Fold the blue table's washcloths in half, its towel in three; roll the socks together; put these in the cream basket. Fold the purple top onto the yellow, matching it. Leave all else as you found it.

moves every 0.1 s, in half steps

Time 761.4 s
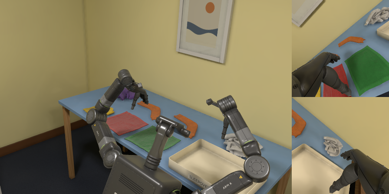C523 R611677555500600500570500571096t515488623i521606624m504606625r487607622l472604602e614669473 L496675627500600500429500429096t515512623i521394624m504394625r487393622l472396602e433689610

R500498496 L500498496
B500504500
B500515500
B500530500
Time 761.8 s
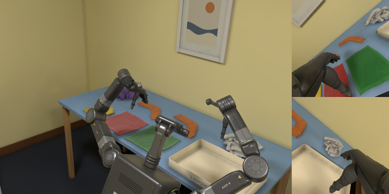C523 R609677557500600500571500571096t515488623i521606624m504606625r487607622l472604602e612669475 L494675629499600500429500429096t515512623i521394624m504394625r487393622l472396602e431689612

L492500506 B500543500
B500553500
B500557500
B500555500
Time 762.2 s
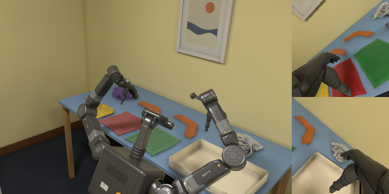C523 R591676574500600500570500571096t515488623i521606624m504606625r487607622l472604602e597669490 L476675647500600500430500429096t515512623i521394624m504394625r487393622l472396602e416689627

B500549500
B500540500
B500528501
B500513500
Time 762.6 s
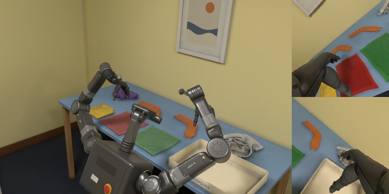C523 R580676586500600500570500571096t515488623i521606624m504606625r487607622l472604602e585669502 L465675658500600499430500429096t515512623i521394624m504394625r487393622l472396602e404689639

hold
hold
R500498498
hold
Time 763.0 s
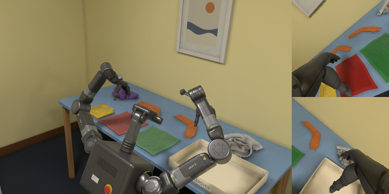C523 R581677584500600500571500571096t515488623i521606624m504606625r487607622l472604602e584669502 L467675657500600500429500429096t515512623i521394624m504394625r487393622l472396602e404689640

hold
hold
hold
R480520506t500501501i500499501m500498500r500498500l500499501 L518518490t500499500i500501500m500502500r500502500l500501501
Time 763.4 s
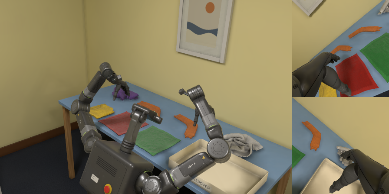C523 R580677585500600500571500571096t515488623i521606624m504606625r487607622l472604602e584669503 L466675657500600500430500429096t515512623i521394624m504394625r487393622l472396602e403689640

R456542518t500507501i500493501m500493500r500493500l500495503 L532542484t500493501i500507501m500507500r500507500l500505503
R442556528t500511501i500488501m500488500r500488500l500492504 L542558480t500489501i500512501m500512500r500512500l500508504
R444552528t500514501i500486501m500488500r500488500l500492504 L542556480t500485501i500514501m500512500r500512500l501508504
R444552524t500513500i500488500m500488500r500488500l501492504 L542554478t500487500i500512500m500512500r500512500l501508504
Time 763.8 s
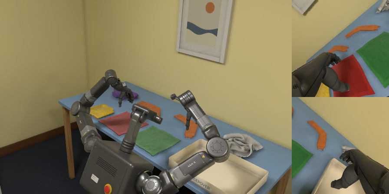C523 R570688591500600500571500571076t515501624i521591626m504594625r488594622l472596607e584671507 L474686654500600500429500429076t515499624i521409626m504407625r488406622l472404607e402693641

R444552524t500512500i500489500m500488500r500488500l501493503 L542552478t500488500i500511500m500512500r500512500l500507503
R444554524i500497500m500497500r500493500l501492502 L542554480i500504500m500503500r500507500l500508502
R444554526t500503500i500499500m500499500r500499500l500498501 L542554480t500497500m500501500r500501500l500505501
R446554526t500502500i500499500m500499500r500498500l500496500 L542554480t500498500i500501500m500501500r500502500l500504500
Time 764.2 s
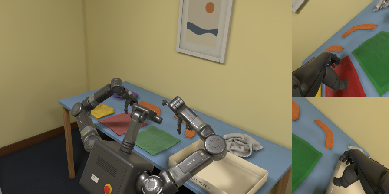C523 R558699596500600500571500571061t515510624i521585626m504587625r488586622l473589609e583673514 L483698650500600500429500429061t515490624i521415626m504413625r488414622l473413609e403696642

R446552524t500511500i500493500m500495500 L542554480t500489500i500506500m500505500e506506504
R444554524t500501500i500499500m500498500r500498500l500499500 L544554480t499500500i500501500m500502500r500502500
R444552524t500502500i500499500m500499500l499500500 L542554480t500497500i500502500m500502500
R444554526t500495500i500502500m500499500e482506544 L544556478t500505500i500498500
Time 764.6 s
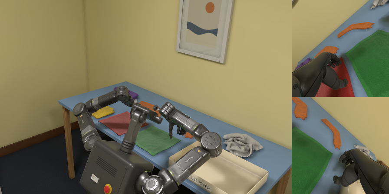C523 R547710602500600500570500571054t515514624i521582626m504584625r488584622l472586609e581674523 L491709647500600500429500429054t515486624i521418626m504416625r488416622l472414609e405698643

R446552526l500499500 L542554480
R444552526t500497500 L542554480i500499500
R448548522 L538550482t500502500
R466532514 L526532486
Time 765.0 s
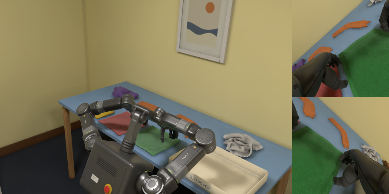C523 R537720607500600500571500571057t515511624i521583626m504583625r488584622l473585609e576676532 L499720644500600500429500429057t515489624i521417626m504417625r488416622l472414609e410699645

R486512504 L512512492
hold
hold
hold
hold
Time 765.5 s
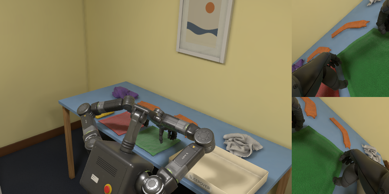C523 R536721607500600500570500571057t515511624i521583626m504583625r488584622l473585609e575676534 L500721643500600500429500429057t515489624i521417626m504417625r488416622l472414609e411700646

hold
R502496496 L498494496
hold
R500496496
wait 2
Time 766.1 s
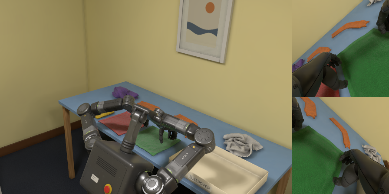C523 R536721607500600500570500571057t515511624i521583626m504583625r488584622l473585609e575676534 L500721643500600500429500429057t515489624i521417626m504417625r488416622l472414609e411700646

R502508498 L502508498
R502518496 L504518496
R504526496 L506526496
R504526496 L506526496
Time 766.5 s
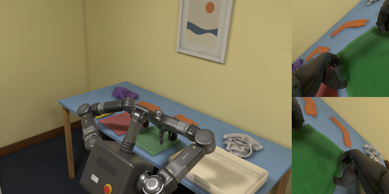C523 R536724607500600500570500571057t515511624i521583626m504583625r488584622l473585609e576678534 L500724643500600500429500429057t515489624i521417626m504417625r488416622l472414609e411701646

R504526496 L506524496
R502522498502502500500 L504522494502502500500
R500514498 L502514496
hold
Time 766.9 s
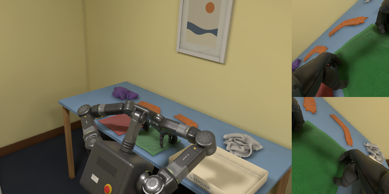C523 R537729607500600501571500570057t515511624i521583626m504583625r488584622l473585609e577680534 L501729643500600500429500430057t515489624i521417626m504417625r488416622l472414609e411703646

hold
hold
R500500496 L502498498
R500502496 L502502498
R502504498 L500504498
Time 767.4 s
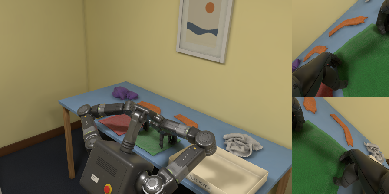C523 R537729607500600501571500570057t515511624i521583626m504583625r488584622l473585609e577680534 L502729643500600500429500430057t515489624i521417626m504417625r488416622l472414609e411703646

R502504498 L500504496
R500506498 L500504496
R500506498 L500506498
R500506498 L500504498
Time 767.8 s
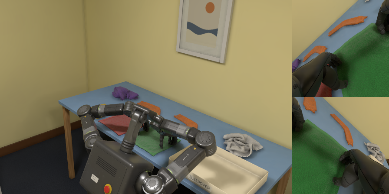C523 R537730607500600501571499570057t515511624i521583626m504583625r488584622l473585609e578681534 L502730643500600501429501430057t515489624i521417626m504417625r488416622l472414609e410703646

Rm500501500
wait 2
Rt500505500i500495500m500495501r500495500l500496500 Lt500495500i500505500m500505500r500505500l500506500
R500504498
Rm500495500r500495500l500496500 Lm500505500r500505500l500505500
